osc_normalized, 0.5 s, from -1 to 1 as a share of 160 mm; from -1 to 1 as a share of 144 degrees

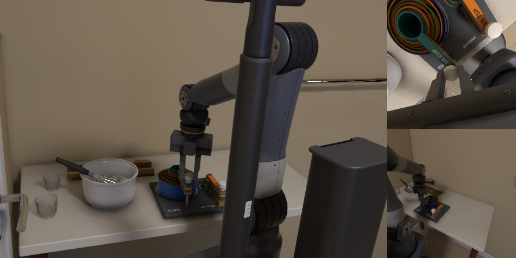R 320 20 962, -1 1 -100, -62 -78 0, 26. Base. Camera -577 593 1491, 79 -51 -35, -52 -85 7

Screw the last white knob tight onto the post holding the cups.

[0.001, 0.001, -0.002, -0.002, -0.001, -0.443, 1.00, 0.000, 0.000, 0.000]
